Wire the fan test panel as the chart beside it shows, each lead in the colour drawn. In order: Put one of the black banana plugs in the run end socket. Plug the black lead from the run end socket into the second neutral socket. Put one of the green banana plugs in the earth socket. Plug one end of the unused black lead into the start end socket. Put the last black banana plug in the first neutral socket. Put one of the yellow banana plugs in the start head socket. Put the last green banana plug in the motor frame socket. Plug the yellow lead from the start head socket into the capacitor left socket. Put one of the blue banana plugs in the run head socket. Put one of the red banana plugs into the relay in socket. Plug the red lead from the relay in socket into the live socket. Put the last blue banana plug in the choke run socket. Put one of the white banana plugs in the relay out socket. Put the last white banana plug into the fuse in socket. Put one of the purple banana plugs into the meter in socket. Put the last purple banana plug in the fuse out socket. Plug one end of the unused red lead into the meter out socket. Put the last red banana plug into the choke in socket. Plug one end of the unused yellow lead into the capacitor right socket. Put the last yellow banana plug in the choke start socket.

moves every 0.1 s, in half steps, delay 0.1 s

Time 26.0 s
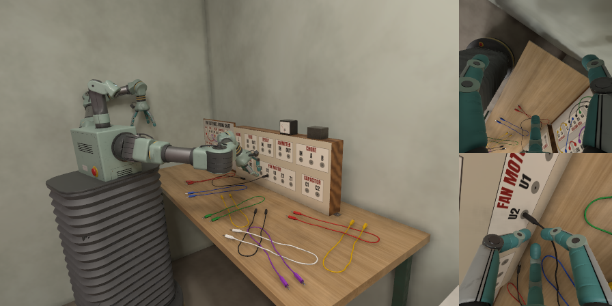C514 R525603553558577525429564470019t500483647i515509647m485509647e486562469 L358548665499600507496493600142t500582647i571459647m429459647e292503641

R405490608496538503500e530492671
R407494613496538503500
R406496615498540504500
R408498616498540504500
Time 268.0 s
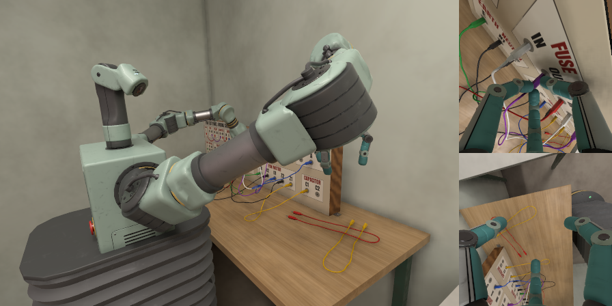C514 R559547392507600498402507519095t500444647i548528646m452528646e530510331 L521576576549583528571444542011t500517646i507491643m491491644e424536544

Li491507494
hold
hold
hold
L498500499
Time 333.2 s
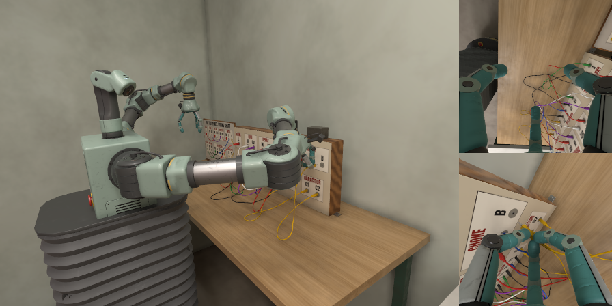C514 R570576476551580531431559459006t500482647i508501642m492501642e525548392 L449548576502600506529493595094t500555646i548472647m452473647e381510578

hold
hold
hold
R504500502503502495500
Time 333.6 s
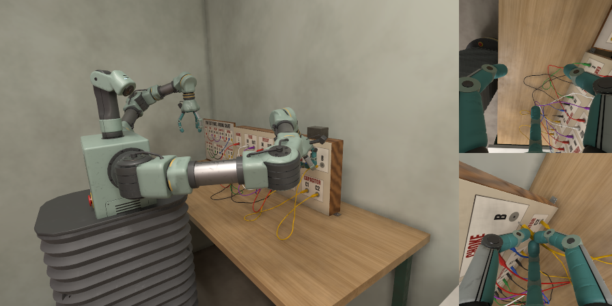C514 R572577477551580531431560459006t500482647i508501642m492501642e525549393 L449548576502600506529493595094t500555646i548472647m452473647e381510578

R507502503504502491500
R511502505
R513500506
R513498506501502498500
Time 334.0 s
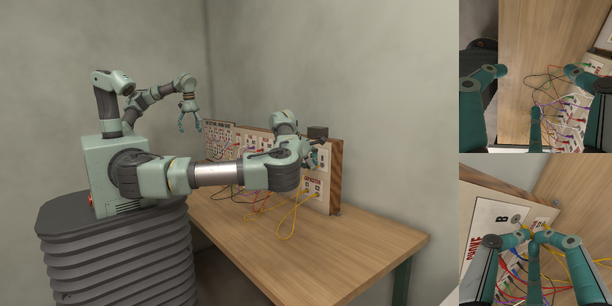C514 R573577478554578532433563460006t500482647i508501642m492501642e525550393 L449548576502600506529493595094t500555646i548472647m452473647e381510578

R513498506
R513496506
R514496507
R516494508
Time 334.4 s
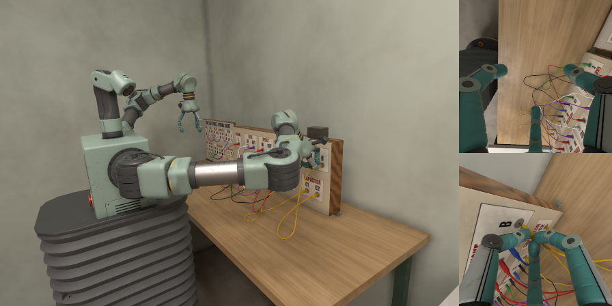C514 R576578479555578532433563461006t500482647i508501642m492502642e526551395 L449548576502600506529493595094t500555646i548472647m452473647e381510578

R517494510
R517492510
R517492510
R518492508
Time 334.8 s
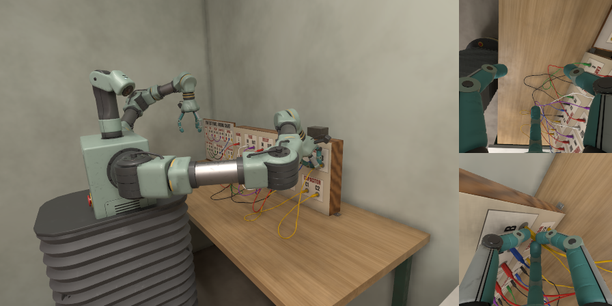C514 R578577481555578532433563461008t500483647i508504643m492505643e526550397 L449547576502600506529493595094t500555646i548472647m452473647e381510578

R518494508
hold
Ri491492494m509493494
hold
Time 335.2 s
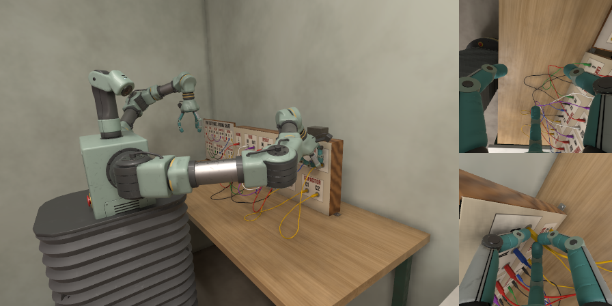C514 R579576481554578531433563461011t500483647i508508643m492508643e526550399 L449547576502600506529493595094t500555646i548472647m452473647e381510578

Rm510491494
Ri491492494m510493494
hold
R504500500
R495500496
R492502494
hold
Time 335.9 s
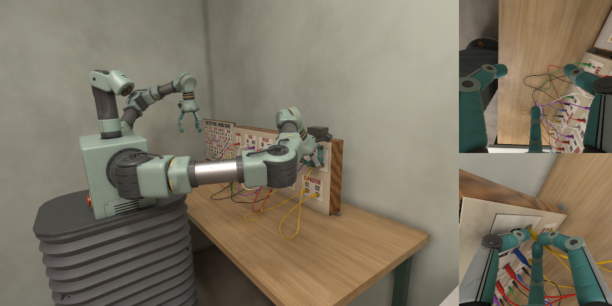C514 R579576481554578531433563461010t500483647i508507643m492508643e526550399 L449548576502600506529493595094t500555646i548472647m452473647e381510578

R495498496
hold
hold
hold
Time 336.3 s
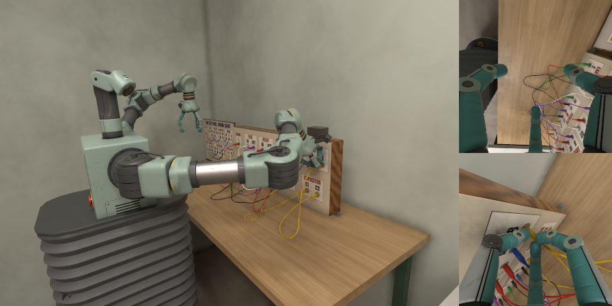C514 R579577481555578532433563461008t500483647i508504642m492505643e526550398 L449548576502600506529493595094t500555646i548472647m452473647e381510578

R497494496t500496500i512507504m489507504
Rt500488500i522513505m479513505
R494490495t500480500i533520504m468519504
R488488492t500479500i524515501m475514501
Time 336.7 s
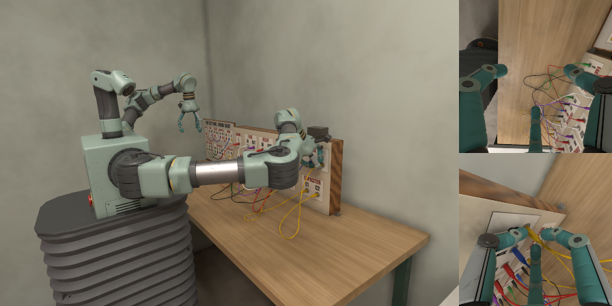C514 R578576481555577532433563461032t500475647i521512646m479512646e526550397 L449548576502600506529493595094t500555646i548472647m452473647e381510578

R476476486497506505500t500485500i512507500m488507500
R464464479493514510500t500487500m497501499
R445454467490524517500t500490500i499499500
R426452456489530524500t500498500m501499500
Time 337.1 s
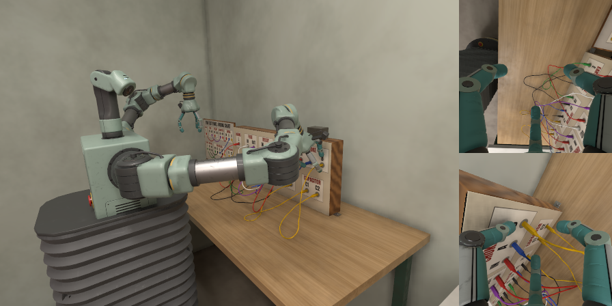C514 R574573478553580528429560463072t500456646i538522647m462522647e526547397 L449548576502600506529493595094t500555646i548472647m452473647e381510578

R403462443490534526500t500502500
R391474431489534528500
R386482418491534529500
R393480408491534529500
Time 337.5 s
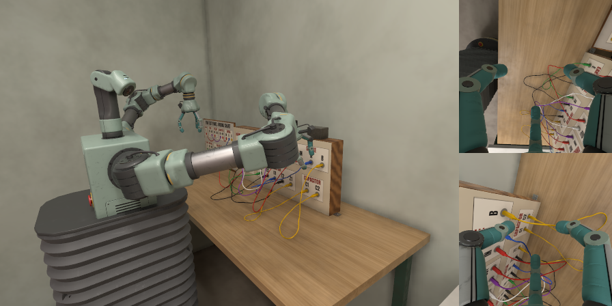C514 R559568469545588514416548474070t500457646i537521647m463521647e524536394 L449548576502600506529493595094t500555646i548472647m452473647e381510578

R408466395493534530500
R425450387494536531500
R444436383496536531500
R458426383498536532500
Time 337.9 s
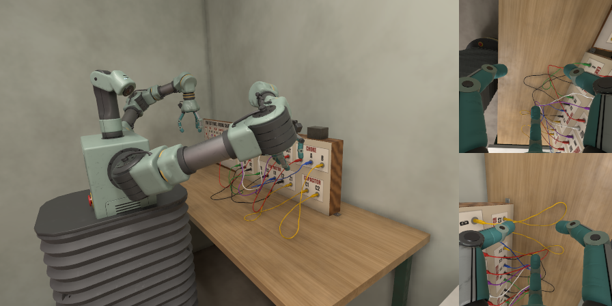C514 R544562452533594503406533490070t500457646i537521647m463521647e519524384 L449548576502600506529493595094t500555646i548472647m452473647e381510578

R469426393500534533500
R475434407501534531500
R481448427501530527500
R488460446502526523500e470464479
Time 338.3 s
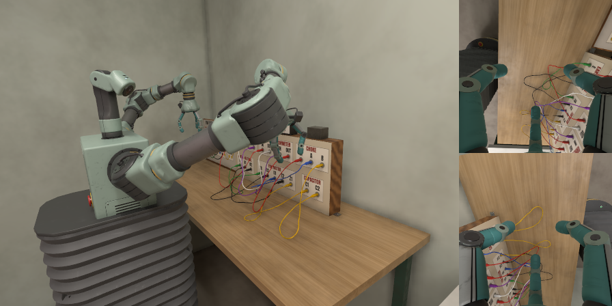C514 R539551435516599499402516509070t500457646i537521647m463521647e512515373 L449548576502600506529493595094t500555646i548472647m452473647e381510578

R491474467501518516500e478472490
hold
hold
hold
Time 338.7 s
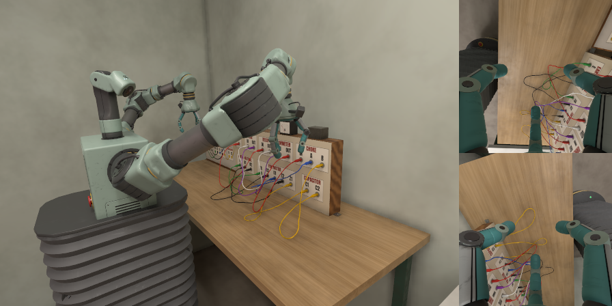C514 R537548430507600499402507519070t500457646i537521647m463521647e507511369 L449548576502600506529493595094t500555646i548472647m452473647e381510578

hold
hold
hold
hold
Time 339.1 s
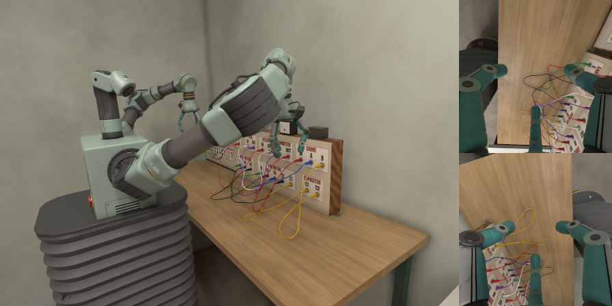C514 R537548430507600499402507519070t500457646i537521647m463521647e507510369 L449548576502600506529493595094t500555646i548472647m452473647e381510578

hold
hold
hold
hold
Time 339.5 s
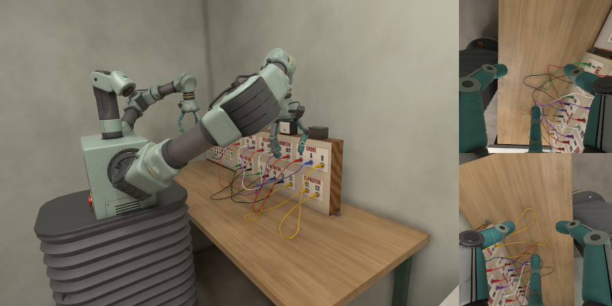C514 R537548430507600499402507519070t500457646i537521647m463521647e507510369 L449548576502600506529493595094t500555646i548472647m452473647e381510578

done
